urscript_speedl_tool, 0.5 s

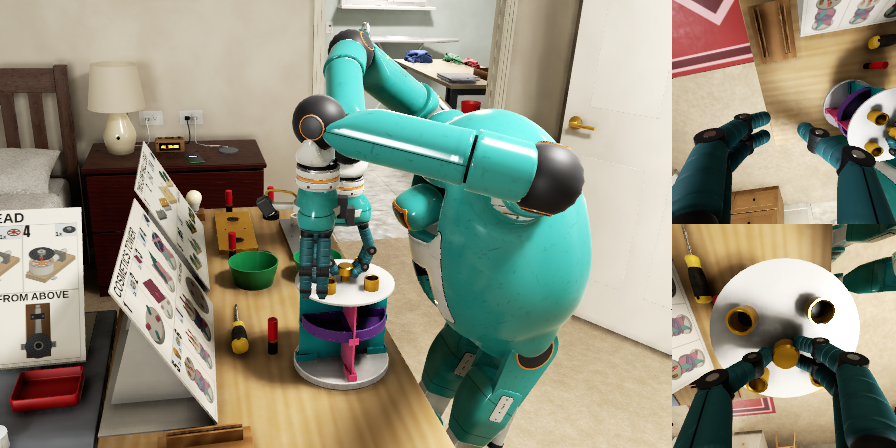R 33 515 1085, 1 100 -1, 99 -1 16, 20, tips 0 -19 144, 12 18 146, -12 18 146. L -17 424 843, -1 100 1, 1 -1 100, 29, tips 0 24 146, 12 -23 147, -12 -23 147. Base. Camera 1524, 1 37 93, 100 -3 0

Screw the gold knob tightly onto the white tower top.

speedl(in_tool([0.003, 0.003, 0.002, 0.00, 0.01, 2.17]), a=5) # right
rq_move(245) # right
set_thumb([0.000, 0.000, 0.000]) # right
set_index([0.000, 0.000, 0.000]) # right
set_middle([0.000, 0.000, 0.000]) # right
speedl(in_tool([0.000, 0.000, 0.000, 0.00, 0.00, 0.00]), a=5) # left
rq_move(196) # left
set_thumb([0.000, 0.000, 0.000]) # left
set_index([0.000, 0.000, 0.000]) # left
set_middle([0.000, 0.000, 0.000]) # left
set_base([0.000, 0.000, 0.000])
